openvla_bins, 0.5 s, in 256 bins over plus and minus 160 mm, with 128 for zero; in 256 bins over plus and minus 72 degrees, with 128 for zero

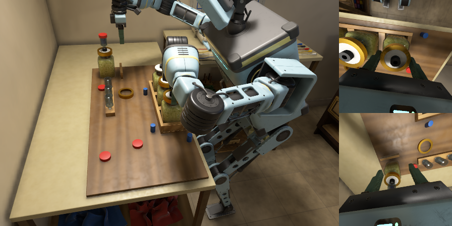R -236 -368 1202, -6 77 64, 21 63 -75, 70. L 13 -70 979, -6 77 64, 11 64 -76, 74. Base. Camera 735, 5 -77 -64

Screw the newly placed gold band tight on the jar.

128 128 128 128 128 128 163 128 128 128 125 170 163 141 128 128 128
